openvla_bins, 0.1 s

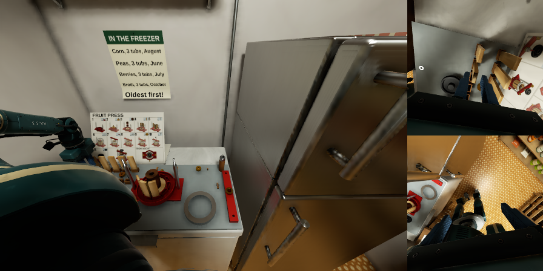R 288 46 57, -1 83 55, 77 36 -53, 110. L -514 139 612, 0 83 55, -1 -55 83, 25. Base. Head 34 34. Camera 586, 0 -83 -55

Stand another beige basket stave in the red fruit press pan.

128 128 128 128 128 128 255 128 130 129 128 127 128 57 128 128 128 128 128
